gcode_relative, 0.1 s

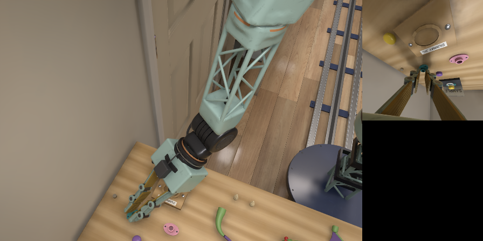R 707 661 35, 41 59 -69, -82 57 0, 17. Camera 479 838 854, 24 -52 -82, -91 -42 0

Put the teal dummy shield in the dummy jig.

G91 G1 X-1.7 Y-2.3 Z8.5 A0.0 B0.0 C-1.8 S0.4
